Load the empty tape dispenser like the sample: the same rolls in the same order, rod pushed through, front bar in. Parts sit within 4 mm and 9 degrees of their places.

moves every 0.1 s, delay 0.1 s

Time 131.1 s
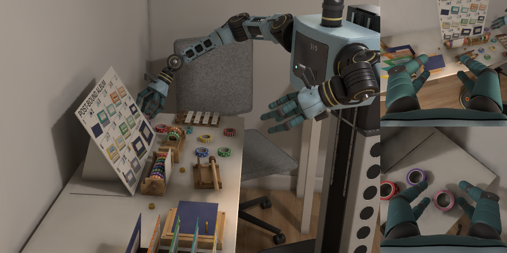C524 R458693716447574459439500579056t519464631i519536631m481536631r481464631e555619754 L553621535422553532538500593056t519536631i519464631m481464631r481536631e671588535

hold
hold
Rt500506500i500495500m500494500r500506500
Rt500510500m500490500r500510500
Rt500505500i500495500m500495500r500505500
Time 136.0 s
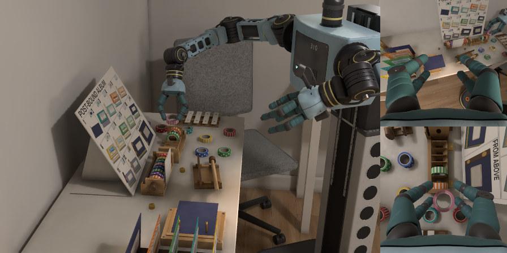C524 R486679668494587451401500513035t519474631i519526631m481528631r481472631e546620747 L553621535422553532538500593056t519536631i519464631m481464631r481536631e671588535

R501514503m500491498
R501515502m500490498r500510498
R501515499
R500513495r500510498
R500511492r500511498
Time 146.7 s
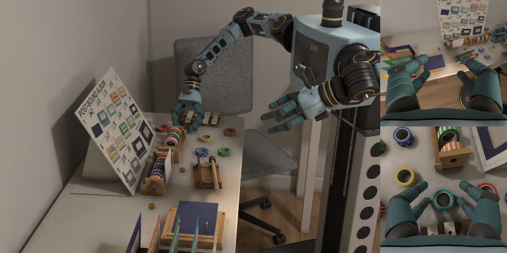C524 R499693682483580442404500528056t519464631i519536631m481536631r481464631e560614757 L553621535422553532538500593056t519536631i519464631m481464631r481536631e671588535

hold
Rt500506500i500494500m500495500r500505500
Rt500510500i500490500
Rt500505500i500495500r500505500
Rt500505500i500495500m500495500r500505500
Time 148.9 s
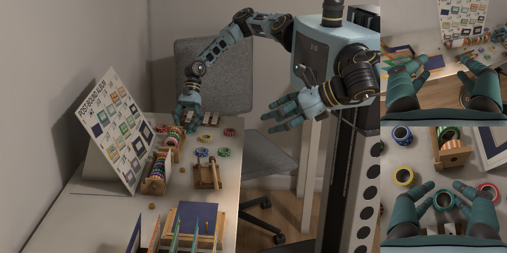C524 R499694682483580442404500528029t519478631i519523631m481530631r481471631e560615757 L553621535422553532538500593056t519536631i519464631m481464631r481536631e671588535

R486469484505495499500i500500501
R477462474508492498500t500497500i500502500m500498500r500502500e473510484
R471462468511490498500t500496500i500504500m500497500r500503500
R470468468511489498500t500496500i500504500
R477480474509491499500t500497500m500496500r500504500
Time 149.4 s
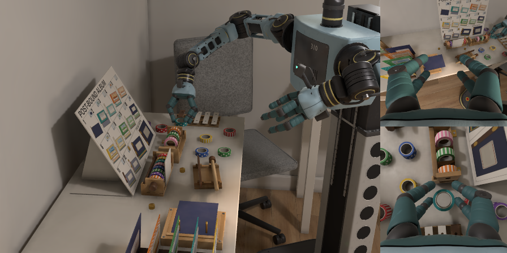C524 R493683675489584447402500521030t519477631i519523631m481529631r481471631e554617753 L553621535422553532538500593056t519536631i519464631m481464631r481536631e671588535

R485491483
R493498492503497500500m500495500r500505500
R498501497r500505499
Rm500494499r500506499
hold
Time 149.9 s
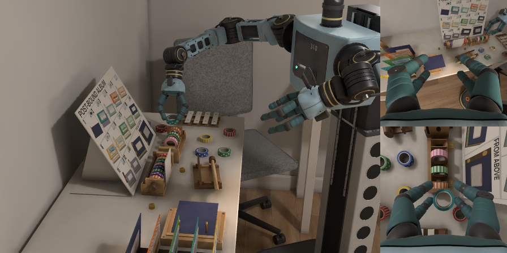C524 R486678668494588453401500513035t519474631i519526631m481529632r481471632e545620746 L553621535422553532538500593056t519536631i519464631m481464631r481536631e671588535

Rm500493499r500506499
Rm500493499r500507499
Rm500492498
Rr500508498
Rm500492498
R501503501m500491498
R501507501r500509498
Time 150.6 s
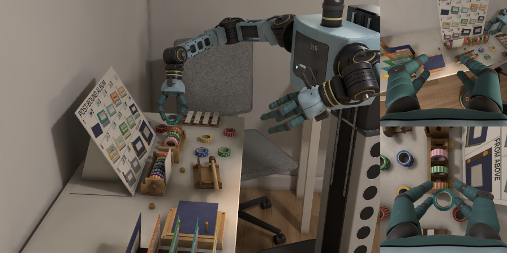C524 R486679668494588454401500513035t519474631i519526631m481528631r481472631e545620746 L553621535422553532538500593056t519536631i519464631m481464631r481536631e671588535

R501512502
R501515502m500490498r500510498
R501516501
R501515498m500489498
R500512494r500511498
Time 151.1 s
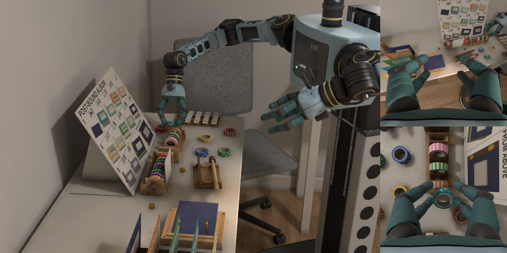C524 R486684669494588454401500513035t519474631i519526631m481528631r481472631e545622745 L553621535422553532538500593056t519536631i519464631m481464631r481536631e671588535

R500509491
R500505493m500489498r500511497
R500500497r500512497
R501488502
R501477502
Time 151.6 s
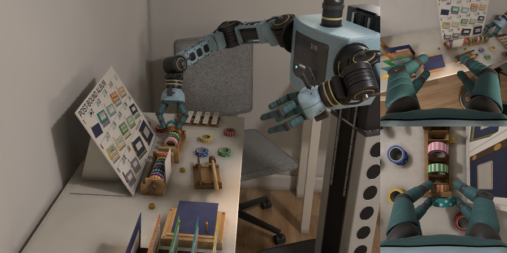C524 R486687667494588454401500513035t519474631i519526631m481527631r481473631e544623744 L553621535422553532538500593056t519536631i519464631m481464631r481536631e671588535

R501469492496500501500m500488497
R500469477493500501500r500512497
R500476458488500502500
R499484444484500502500m500487497
R499492435481500502500r500512497
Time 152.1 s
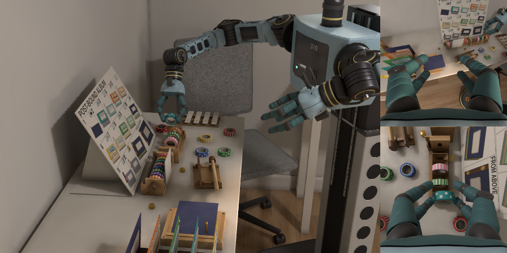C524 R486676659493584447401500513036t519474631i519526631m481527631r481474631e543622744 L553621535422553532538500593056t519536631i519464631m481464631r481536631e671588535

R499496435480500502500
R499499446483501502500
R500501462488501502500
R500502479
R501501491r500512498
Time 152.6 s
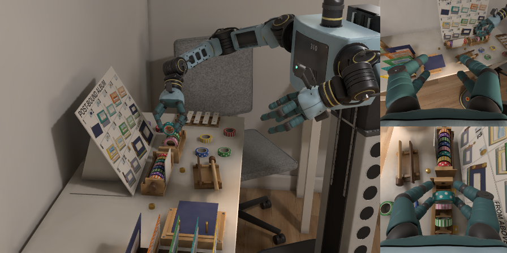C524 R485675637491571430401500513036t519474631i519526631m481526631r481474631e538629736 L553622535422553532538500593056t519536631i519464631m481464631r481536631e671588535

hold
R501500500499500500500
Rr500513497
hold
Rm500487497
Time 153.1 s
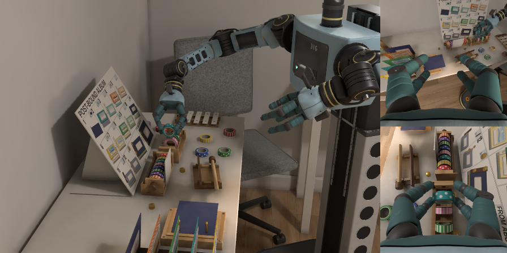C524 R485675636490569429401500513036t519474631i519526631m481526631r481474631e538630735 L553621535422553532538500593056t519536631i519464631m481464631r481536631e671588535

hold
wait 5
R501500501501500500500
hold
R501502502503500500500
R500505502503500500500m500490498r500510497
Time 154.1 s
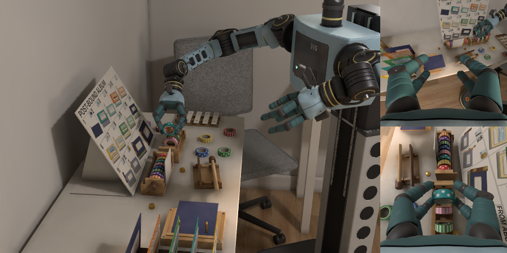C524 R485675636491570429401500513036t519474631i519526631m481524631r481476631e538630734 L553621535422553532538500593056t519536631i519464631m481464631r481536631e671588535

R500511502503500500500
R500516502m500491498
R501518501r500509498
R501516501m500491498
R501510501m500492498r500508498
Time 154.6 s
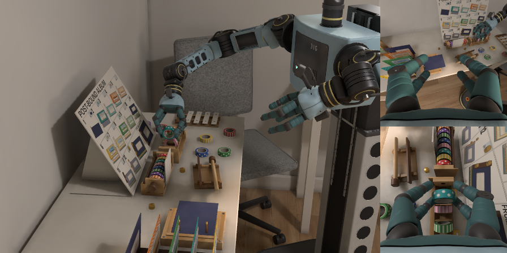C524 R485680636491572431401500513036t519474631i519526631m481524631r481476631e537631734 L553622535422553532538500593056t519536631i519464631m481464631r481536631e671588535

hold
Rr500507498
Rm500493498
hold
Rr500507498
Rm500494498r500506498
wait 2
R501500500499500500500r500505499
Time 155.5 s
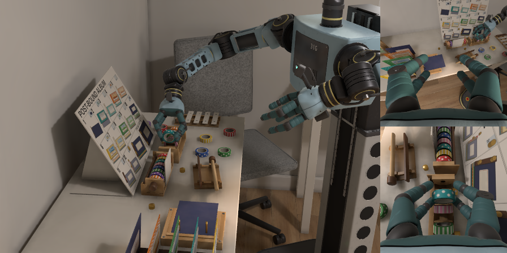C524 R485683636491572431401500513036t519474631i519526631m481524631r481476631e537632733 L553621535422553532538500593056t519536631i519464631m481464631r481536631e671588535

R501500500498500500500m500495499
R500502501496500500500
R500505501495500501500r500505499
R500509501m500496499
R501511501r500504499
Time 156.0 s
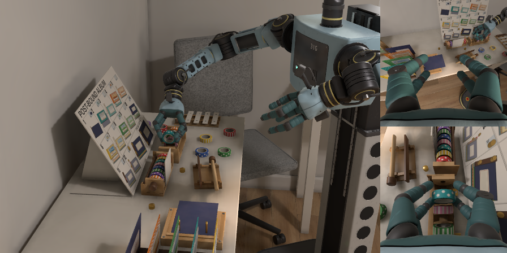C524 R485684636491570429401500513036t519474631i519526631m481525631r481475631e538632734 L553621535422553532538500593056t519536631i519464631m481464631r481536631e671588535

R501512500
R501510500t500494500i500506500m500503500r500497500
Rt500488500i500512500m500511500r500489500
R501503501m500513500r500487500
Ri500508500m500511500
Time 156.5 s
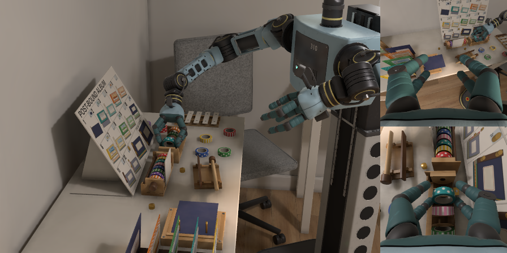C524 R485687636490569428401500513050t519466631i519532631m481530631r481470631e539634733 L553622535422553532538500593056t519536631i519464631m481464631r481536631e671588535

hold
hold
hold
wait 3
R501494501t500503500i500496500m500496500r500504500
R501486501t500506500i500491500m500490500r500510500
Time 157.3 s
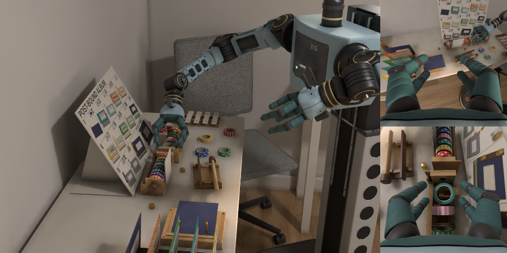C524 R485688636490569428401500513059t519462631i519538631m481538631r481462631e539635733 L553621535422553532538500593056t519536631i519464631m481464631r481536631e671588535

R500474504500501500500t500502500i500496500m500496500r500504500
R499466509500503500500t500499500i500502500m500501500r500498500
R498465522501508499500e507477521
R497470538501514498500
R495478554502519498500
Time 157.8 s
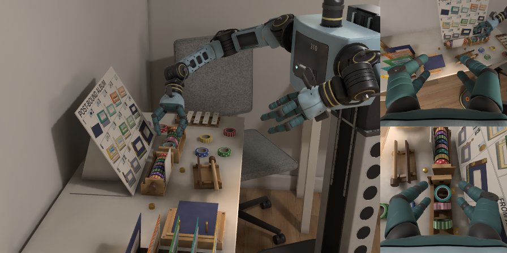C524 R484678640487569429402500518055t519464631i519535631m481535631r481464631e539630736 L553622535422553532538500593056t519536631i519464631m481464631r481536631e671588535

R494486564502523498500
R493493571503525499500
R493500573503525499500
R493508574503525499500
R493514573503523498500
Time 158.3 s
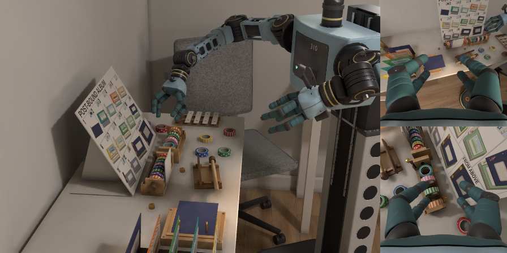C524 R481673666467572438412501548056t519464631i519536631m481536631r481464631e551619751 L553621535422553532538500593056t519536631i519464631m481464631r481536631e671588535

R494520565503521498500
R495522555503517499500
R497520537502511500500
R499516522502506500500
R500509510501503500500
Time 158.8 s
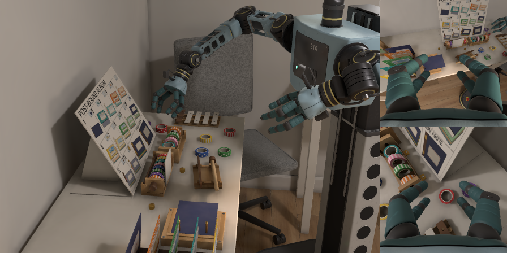C524 R478681688455574450426500567056t519464631i519536631m481536631r481463631e561612757 L553621535422553532538500593056t519536631i519464631m481464631r481536631e671588535

hold
hold
R501500501
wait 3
R499504498
R497509495
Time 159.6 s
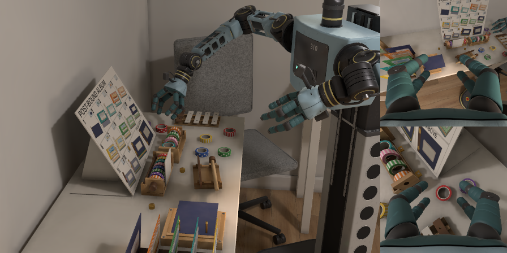C524 R478683690454574451427500569056t519464631i519536631m481536631r481463631e561612757 L553621535422553532538500593056t519536631i519464631m481464631r481536631e671588535

R493517491
R491522490
R491523491
R493522493
R496517496
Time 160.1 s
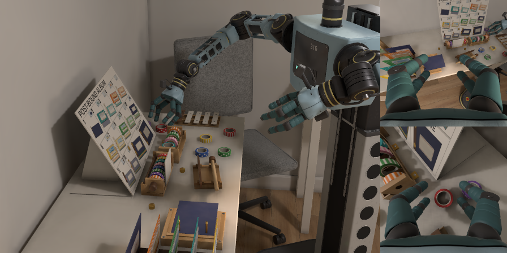C524 R475690687454574451427500569056t519464631i519536631m481536631r481463631e557617755 L553621535422553532538500593056t519536631i519464631m481464631r481536631e671588535

R499512497
hold
hold
hold
Rt500506500i500494500m500495500r500506500
Rt500510500i500490500r500510500
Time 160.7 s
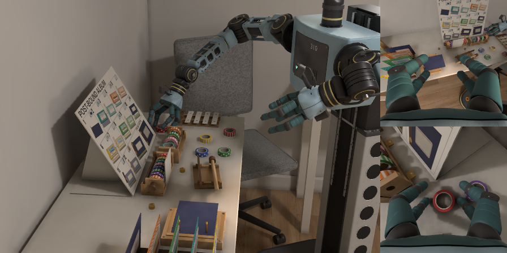C524 R474694685454574451427500569056t519464631i519536631m481536631r481463631e555620753 L553621535422553532538500593056t519536631i519464631m481464631r481536631e671588535

Rt500505500i500495500r500506500
Rt500505500i500495500m500495500r500505500
Rt500503500i500496500m500495500r500504500
hold
Ri500496499
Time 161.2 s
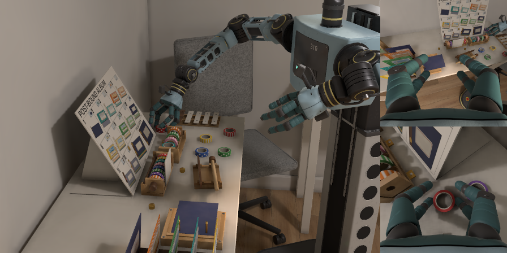C524 R474694685454574451427500569037t519473631i519527631m481529631r481472631e555620753 L553621535422553532538500593056t519536631i519464631m481464631r481536631e671588535

Rt500506498i500489497m500488497r500512497
Rt500511497i500482495m500481495r500519495
Rt500499500i500502500m500497500r500502500
R500500500i500507502
Rm500497501
Rm500495500r500503500
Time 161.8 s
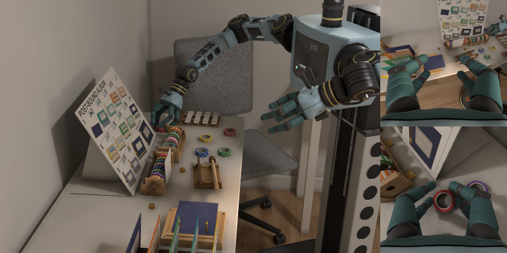C524 R474694685454574451427500569028t519477630i519521630m481529631r481472631e555620753 L553621535422553532538500593056t519536631i519464631m481464631r481536631e671588535

Rr500504500
Rm500494499
R501500501i500501500
Rm500494499r500506499
R501498501t500504500i500495500m500498499r500502499
R501495500i500495500m500499499
R501489498500499500500t500504500i500495500
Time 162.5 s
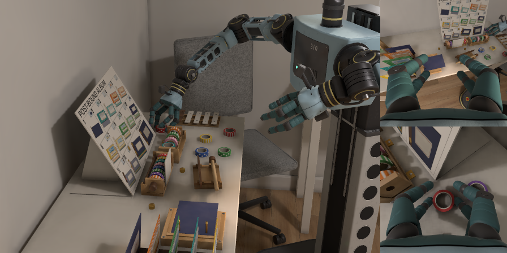C524 R474694686454574451427500569034t519475631i519525631m481528632r481471632e555620753 L553621535422553532538500593056t519536631i519464631m481464631r481536631e671588535

R502482496500497500500t500504501i500496500m500499500r500501500
R505478493501493500500t500504499i500492498m500490498r500510498
R508477489502487499500t500511496i500481493m500478494r500522494
R512479484503482498500t500518491i500472485m500466486r500534486
R514479480504478498500t500517492i500474485m500464484r500536484
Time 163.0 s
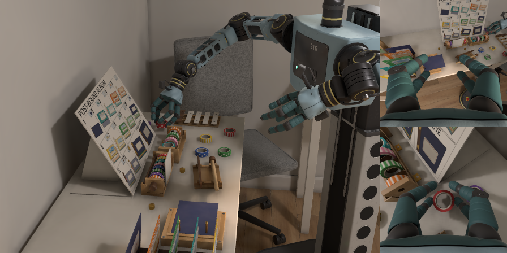C524 R475688684457575450424500564015t519483630i519514629m481528631r481472631e556618754 L553621535422553532538500593056t519536631i519464631m481464631r481536631e671588535

R516480478504476498500t500509495i500486491m500465485r500535485
R516480478504475498500t500502500i500497499m500473491r500526491
R516480478504475498500t500499501i500500501m500476492r500524492
R516481479504476498500t500492503i500510504m500484496r500515496
R515484480503478498500t500486504i500520506m500495499r500505499
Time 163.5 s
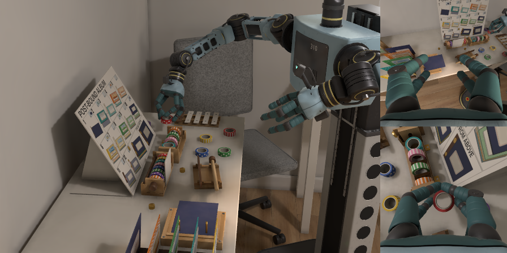C524 R481681676476579444407499538000t519490627i519503624m481527631r481473631e553619752 L553621535422553532538500593056t519536631i519464631m481464631r481536631e671588535

R513491483503481498500t500485504i500523506m500499500r500501500e488503491
R510497488502486499500m500498500r500502500e490503492
R506503493501491499500r500503500e493503494
R504505497m500496500r500504500e497503497
Ri500501500e498502498
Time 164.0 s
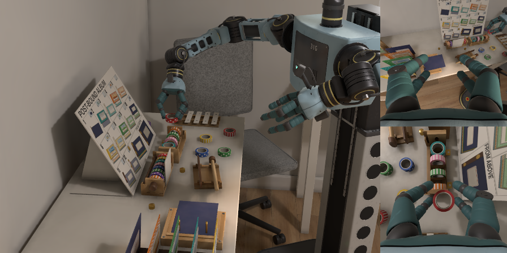C524 R486677669491582443401500515035t519474631i519525631m481529631r481471631e549620749 L553621535422553532538500593056t519536631i519464631m481464631r481536631e671588535

Rm500495500r500505500
Rr500505499
Rm500494499r500506499
hold
Rm500493499r500507499
Rm500493498r500507498
hold
R501503501m500492498r500508498
R501507501
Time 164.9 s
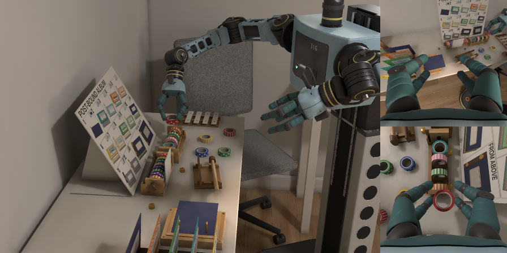C524 R486678669493582443401500513036t519474631i519526631m481528632r481472631e548620749 L553621535422553532538500593056t519536631i519464631m481464631r481536631e671588535

R501512502
R501514502m500491498r500509498
R501515500
R501515497r500510498
R500513494m500490498
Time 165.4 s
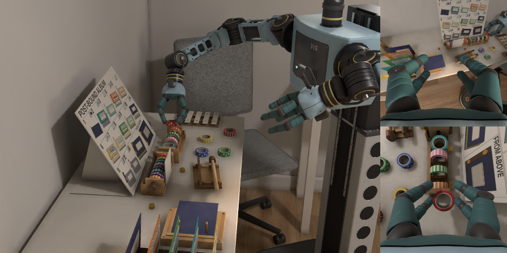C524 R486682669493582443401500513036t519474631i519526631m481528631r481472631e548622748 L553621535422553532538500593056t519536631i519464631m481464631r481536631e671588535

R500509492
Rr500511498
R500499498m500489498
R501489502r500511497
R501478503m500488497
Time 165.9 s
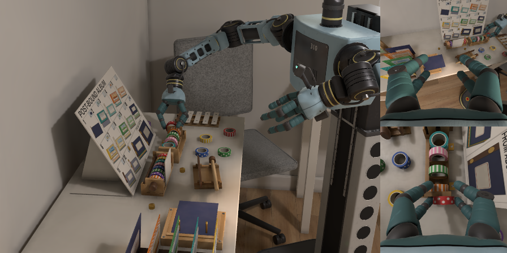C524 R486686667493582443401500513036t519474631i519526631m481528631r481472631e547624747 L553621535422553532538500593056t519536631i519464631m481464631r481536631e671588535

R501470493498500501500r500512497
R500469479496500501500
R499476459492500501500m500487497
R497485444489500501500r500513497
R497493435487500501500e477516473
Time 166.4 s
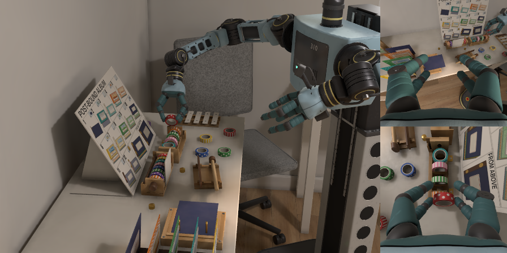C524 R486677662492580440401500513036t519474631i519526631m481528631r481472631e546622746 L553621535422553532538500593056t519536631i519464631m481464631r481536631e671588535

R497496431487500502500m500486497
R497497431487500502500
R498498435487500502500r500514497
R498500449489500502500
R500502465492500502500m500485496
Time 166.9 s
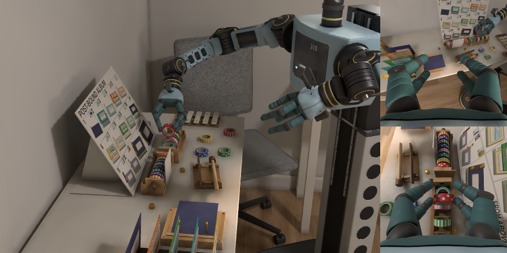C524 R484674636491568428401500513036t519474631i519526631m481528631r481472631e537629735 L553622535422553532538500593056t519536631i519464631m481464631r481536631e671588535

R500502481r500515497
hold
hold
R501500500m500484496
Rr500516496
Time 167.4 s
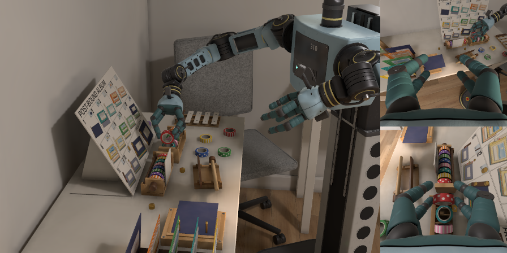C524 R484675627490563423401500513036t519474631i519526631m481527631r481472631e535632730 L553621535422553532538500593056t519536631i519464631m481464631r481536631e671588535

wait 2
Rm500483496r500517496
hold
Rr500517495
Rm500483495r500518495
Rm500482495
R501500501499500500500
R501500502
R501503503498500500500r500519495
R501505503497500500500
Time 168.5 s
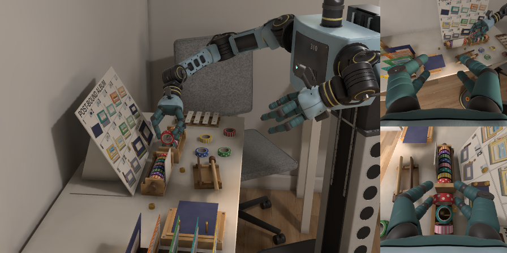C524 R484675627490563423401500513036t519474631i519526631m481527631r481473631e535633730 L553622535422553532538500593056t519536631i519464631m481464631r481536631e671588535

R501510503m500481495
R501516502r500519494
R501518502
R501517501r500520494
R502512501m500480494
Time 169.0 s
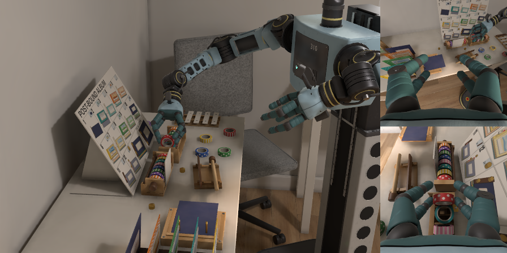C524 R484680627490561421401500513036t519474631i519526631m481527631r481473631e537635730 L553621535422553532538500593056t519536631i519464631m481464631r481536631e671588535

hold
hold
Rm500488496r500512496
R500500501m500509503r500492503
Rm500515505r500485505
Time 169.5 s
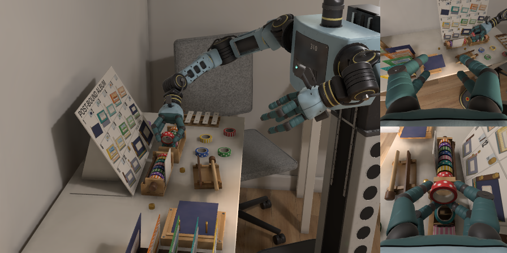C524 R484683627490561421401500513036t519474631i519526631m481510626r481490626e537636730 L553622535422553532538500593056t519536631i519464631m481464631r481536631e671588535

Rm500515504r500485504
hold
hold
hold
hold
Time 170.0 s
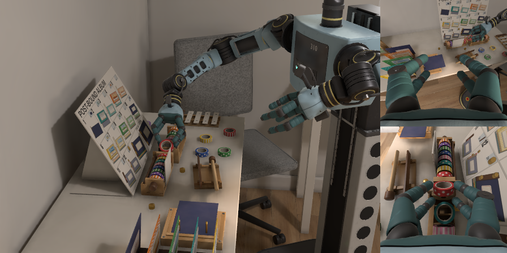C524 R484683627490561421401500513036t519474631i519526631m481525631r481475631e537636729 L553621535422553532538500593056t519536631i519464631m481464631r481536631e671588535

hold
R501499500498500500500
hold
R501499499496501501500
R501499499496500501500
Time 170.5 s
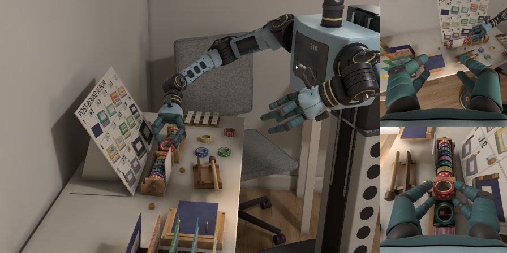C524 R484683627490559420401500513036t519474631i519526631m481526631r481475631e537636730 L553622535422553532538500593056t519536631i519464631m481464631r481536631e671588535

R501501499495500501500
R501503499496500501500
R501508498
R502512498498500500500
R502513498m500501501
